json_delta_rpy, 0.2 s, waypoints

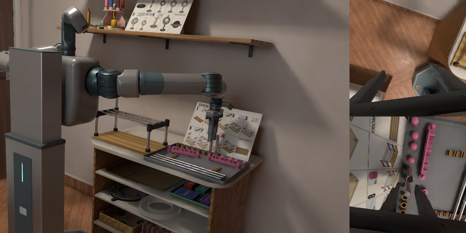R 649 -490 108, 0 0 -100, -100 5 0, 40. L 419 480 261, 0 0 -100, 39 -92 0, 128. Base. Camera -956 -1132 602, 85 47 -22, 50 -86 8

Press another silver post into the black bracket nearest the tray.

{"right": {"position": {"x": 0.4, "y": 0.4, "z": -1.9}, "rotation": {"roll": 0.0, "pitch": -0.1, "yaw": 0.0}}}
